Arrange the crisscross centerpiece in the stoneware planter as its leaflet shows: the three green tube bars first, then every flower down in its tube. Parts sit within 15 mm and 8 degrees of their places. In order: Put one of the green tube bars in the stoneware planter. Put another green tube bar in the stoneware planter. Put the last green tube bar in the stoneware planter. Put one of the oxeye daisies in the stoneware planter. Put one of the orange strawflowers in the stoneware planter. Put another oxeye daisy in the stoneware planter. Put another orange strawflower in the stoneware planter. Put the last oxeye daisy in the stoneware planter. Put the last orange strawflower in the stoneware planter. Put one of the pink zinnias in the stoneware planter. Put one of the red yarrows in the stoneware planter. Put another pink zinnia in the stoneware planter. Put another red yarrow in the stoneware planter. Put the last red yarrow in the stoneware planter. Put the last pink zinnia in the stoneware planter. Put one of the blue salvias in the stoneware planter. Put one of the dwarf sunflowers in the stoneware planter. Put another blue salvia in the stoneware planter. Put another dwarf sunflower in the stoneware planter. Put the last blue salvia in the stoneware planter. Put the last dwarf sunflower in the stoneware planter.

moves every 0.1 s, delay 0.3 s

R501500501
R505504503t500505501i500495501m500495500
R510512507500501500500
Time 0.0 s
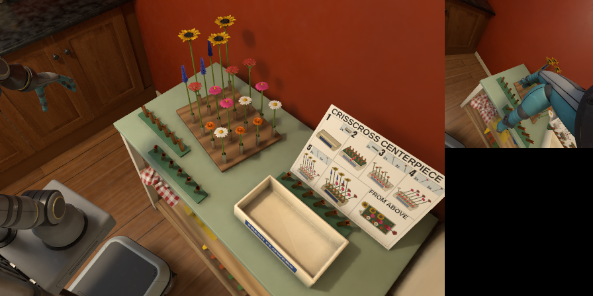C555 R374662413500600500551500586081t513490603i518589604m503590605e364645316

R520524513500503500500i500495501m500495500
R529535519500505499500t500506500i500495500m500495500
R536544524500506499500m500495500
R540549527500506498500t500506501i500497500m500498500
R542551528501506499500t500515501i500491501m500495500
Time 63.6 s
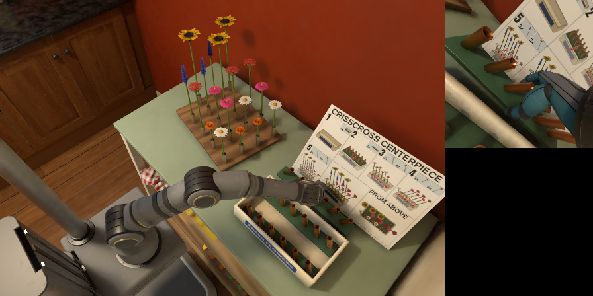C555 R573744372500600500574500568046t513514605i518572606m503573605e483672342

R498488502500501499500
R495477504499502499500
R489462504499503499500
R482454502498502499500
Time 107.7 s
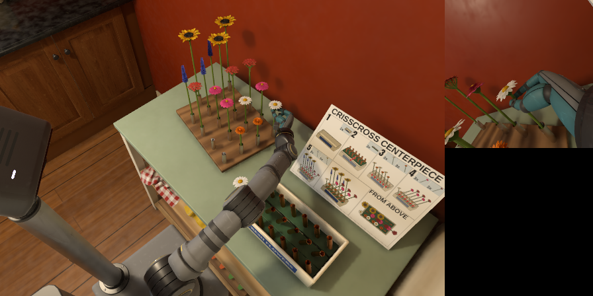C555 R545716448447517583585500553000t513531604i513548606m505537562e509681333

R500491500m500500498
R499487501m500500498
R499486501
hold
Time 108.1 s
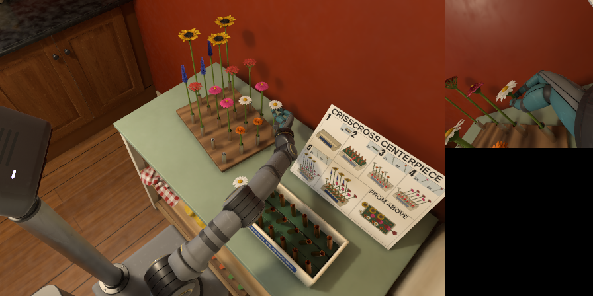C555 R545715448447517583585500553000t513532604i514546606m505537559e509681333

R500494500
hold
hold
hold
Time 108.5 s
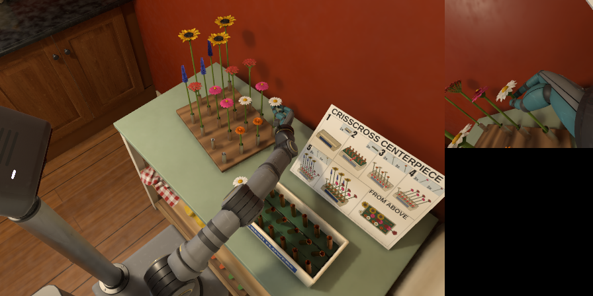C555 R545712449447517583585500553000t513532604i514546605m505537558e508679333

R501503499
R501507498
R501511498
R501511498t501503499i500497499
R501508499t500501500i500499500
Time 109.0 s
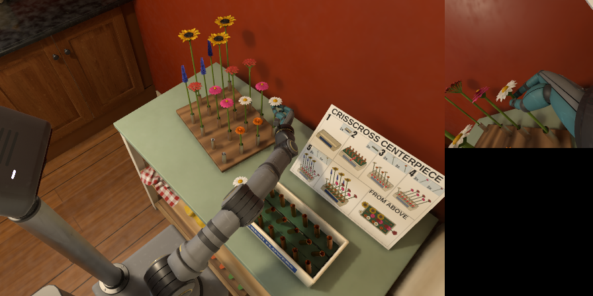C555 R545712449447517583585500553000t513532604i514546605m505537558e508679333

R501504499t500499500i500501500
Rt500499500i500501500
R500500499t500498500i500502500
Rt500497500i500503500
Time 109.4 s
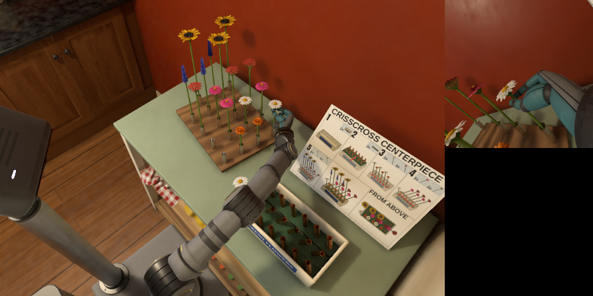C555 R545715448447517583585500553000t513531605i514547606m505537558e509680333

Rt500494500i499506500m500500501
Rt500493500i499508500m500500502
Rm500499503
hold
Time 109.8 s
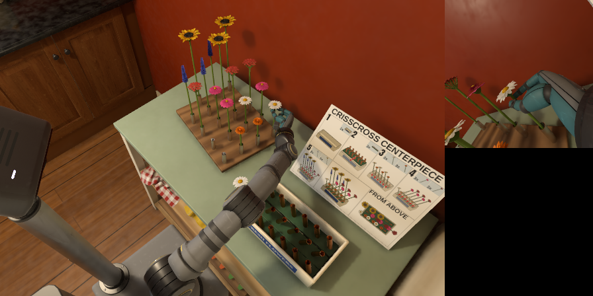C555 R545715448447517583585500553002t513529605i514549606m505537558e509681333

Rm500500502
hold
R501499499m500501501
R504499494m500500501
R507498488m500500501
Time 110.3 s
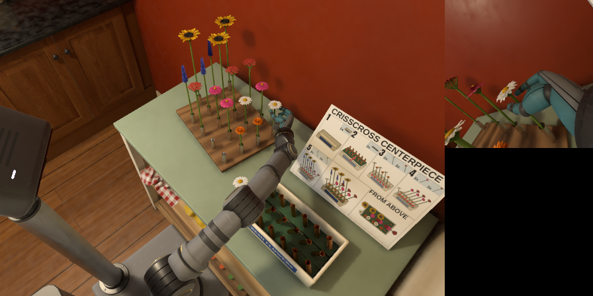C555 R545715448447517583585500553011t513523605i513556606m505536561e509681333

R511498482
R513497479
R514498478
R512498480
R509498486
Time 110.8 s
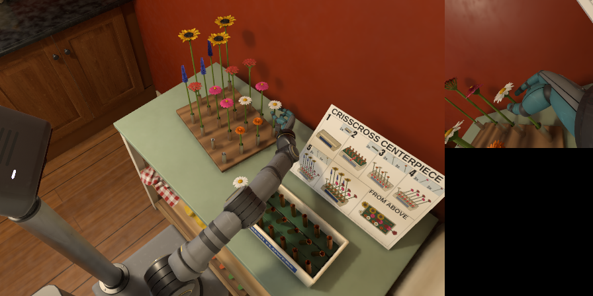C555 R546715446447517583585500553011t513523605i513557606m505536562e510679332

hold
R502499497
hold
hold
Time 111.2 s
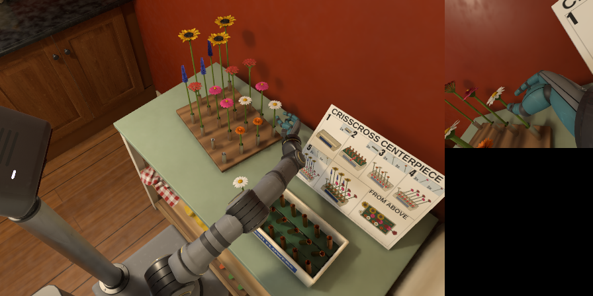C555 R550715440447517583585500553011t513523605i513557606m505536562e511677328

R496501505
R492502512
R489503517
R488503519
R488502519
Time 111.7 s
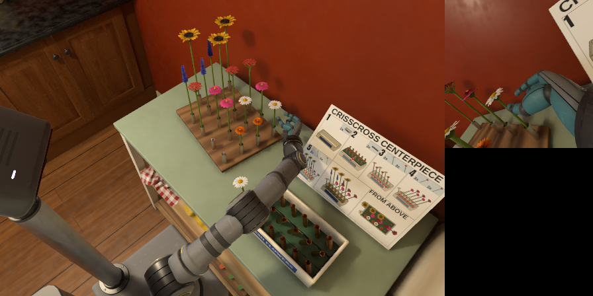C555 R551714439447517583585500553011t513523605i513557606m505536562e511677328

R489501517
R492501512
hold
hold
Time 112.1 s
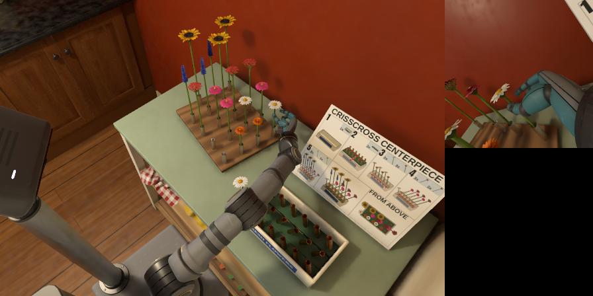C555 R547715445447517583584500554011t513523605i513557606m505536562e510679331

Rt500503500i500496500
Rt500505500i500494500
Rt500505500i500494500
Rt500505500i501493500
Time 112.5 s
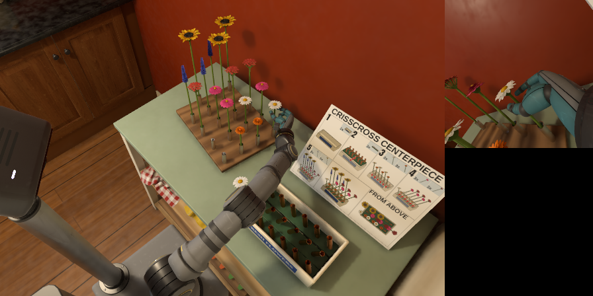C555 R545716448447517583585500553011t513523605i513557606m505536562e509681333

Rt500505500
Rt500501499i500497499
R500499500t501505499i501494498m500500499
R500495500t500504499m500500497
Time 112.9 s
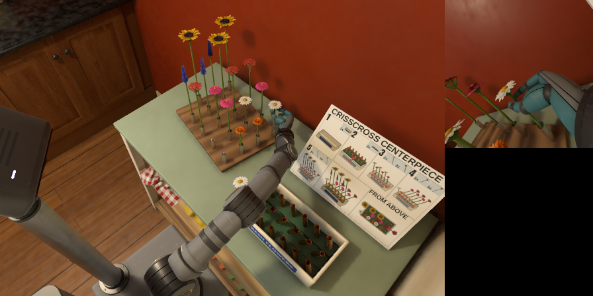C555 R545716448447517583585500553003t513528605i513550606m505536562e509681333

R500491501
R499487501t500504499m500500497
R499486501
R499489500m500500498
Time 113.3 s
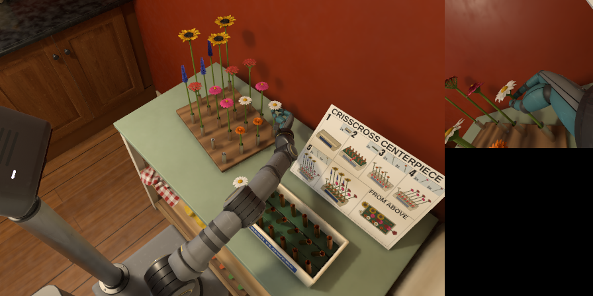C555 R545716448447517583585500553000t513531604i514546605m505536561e509681333

hold
hold
hold
hold
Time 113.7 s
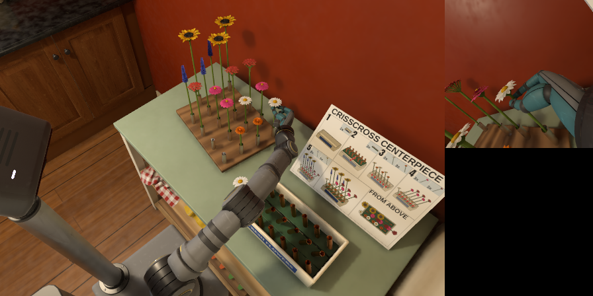C555 R545712448447517583585500553000t513531604i514546605m505536558e508679333

R500489501
R499477502
R498464503
R497459503
R498463499500498499500
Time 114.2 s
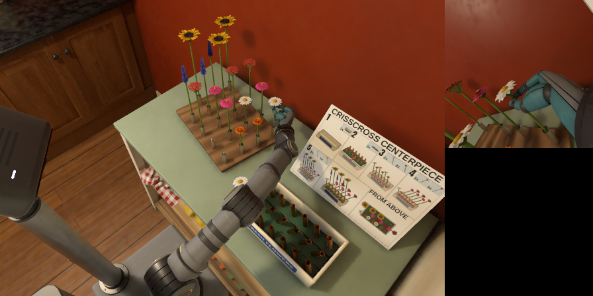C555 R545711448447517583585500553000t513531604i514546605m505536557e508678333

R497470493499496496500
R496478475497492493500
R493482457496490490500
R492486440494487490500
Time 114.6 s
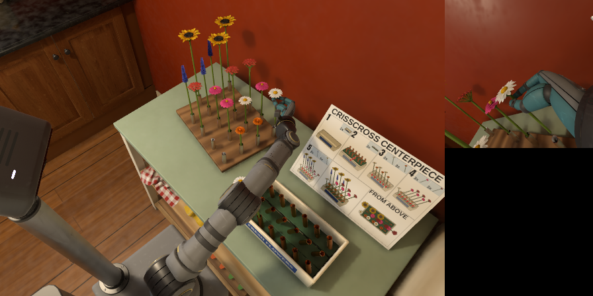C555 R544700449447517583584500554000t513531604i514546605m505536557e506674332

R490488431493486490500
R489491427492486491500
R488493426492486492500
R488496426492487494500
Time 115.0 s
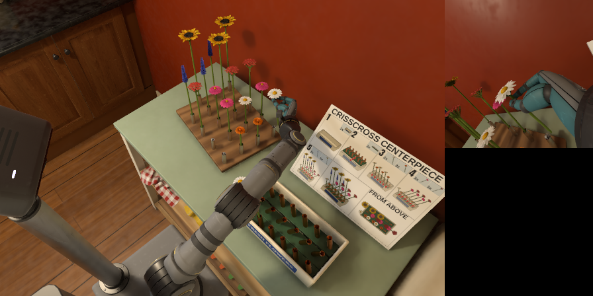C555 R542694439442525577579494561000t513531604i514546605m505536557e504665326

R487498426491487496500
R486499426491488498500
R485500426492489500500
R484502427493490502500
